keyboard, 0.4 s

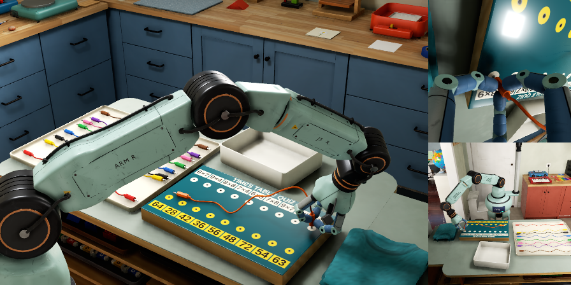R 208 808 1059, -35 90 27, -57 -44 70, 10, tips 0 -11 130, 12 6 130, -12 7 131. Base. Camera 1669, -1 49 87, 100 2 0

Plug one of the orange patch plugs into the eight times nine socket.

> f2 s2 k10 e8 l9 z2 thumb 0 -2 1 index 8 3 8 middle -8 2 7
